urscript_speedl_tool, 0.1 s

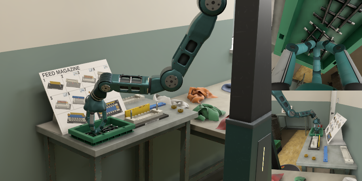R -180 670 1786, -3 100 3, 74 4 -68, 3, tips 0 -13 152, 7 4 151, -8 4 150. Base. Camera 707, 0 27 96, 100 0 0

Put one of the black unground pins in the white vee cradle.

speedl(in_tool([0.000, -0.004, -0.072, 0.00, 0.00, 0.00]), a=5)
rq_move(255)
set_thumb([0.000, 0.000, 0.000])
set_index([0.000, 0.000, 0.000])
set_middle([0.000, 0.000, 0.000])
set_base([0.000, 0.000, 0.00])
